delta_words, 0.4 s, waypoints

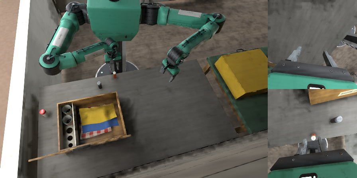R -92 951 661, 5 98 -20, -97 0 -23, 41. L 264 846 545, 0 100 1, -55 -1 83, 80. Base. Camera 1092, 5 89 46, 100 -6 0

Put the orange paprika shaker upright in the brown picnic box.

R left 1 down 58 away 1 tipaway 1 L down 1 tipaway 0 B500500500
